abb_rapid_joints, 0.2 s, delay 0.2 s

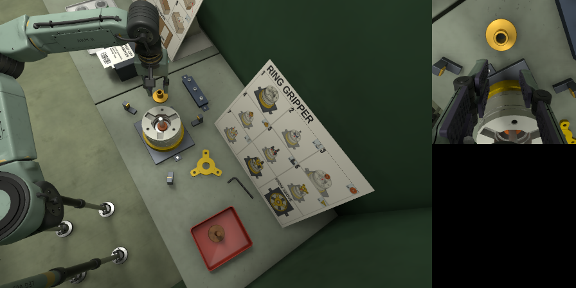R joints -88 105 75 105 -109 -100 -88, 613 250 111, 0 -1 -100, 92 -39 0, 37. Torso joints 614. Base. Camera 537 -190 760, 24 27 -93, 90 -42 11
MoveAbsJ [-88.0,105.1,75.3,104.8,-109.2,-99.8,-87.7], vmax, fine, tool0;
g_MoveTo 37.1;
Set_torso [613.9];
Set_base [0.0,0.0,0.0];

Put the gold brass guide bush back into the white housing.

MoveAbsJ [-88.4,101.6,79.7,102.6,-103.8,-97.2,-83.4], vmax, fine, tool0;
Set_base [-0.2,0.1,0.0];
